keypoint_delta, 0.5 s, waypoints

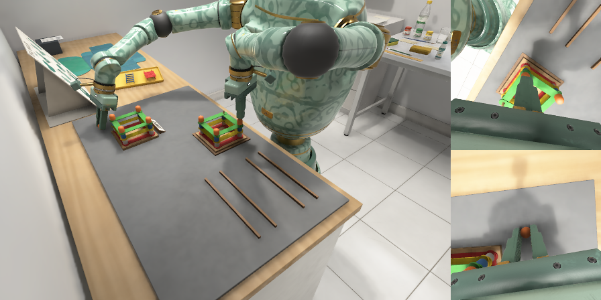R -453 522 800, -28 93 -25, -67 -1 74, 17. L 38 442 722, 0 100 0, -54 0 -84, 0. Base. Camera 550, -1 63 78, 100 2 0

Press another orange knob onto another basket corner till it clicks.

R500500500494500507506500494 L499512500500500501500500501 B500500500
